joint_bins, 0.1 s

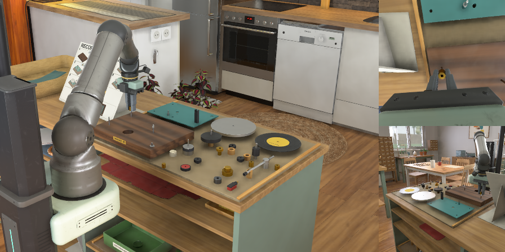R joints -25 49 15 72 -12 60 40, 574 350 91, 0 0 -100, 0 -100 0, 17. Torso joints 508. Base. Camera -681 -1052 784, 70 60 -38, 66 -75 1

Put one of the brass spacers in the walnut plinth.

128 130 128 129 128 125 128 30 128 128 128 128
